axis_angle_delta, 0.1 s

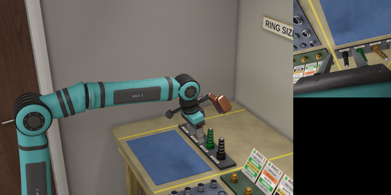R 703 -9 146, 21 1 -98, -3 100 0, 60. Camera 71 -1310 999, 29 86 -43, 94 -33 -4

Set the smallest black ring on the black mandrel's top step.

done
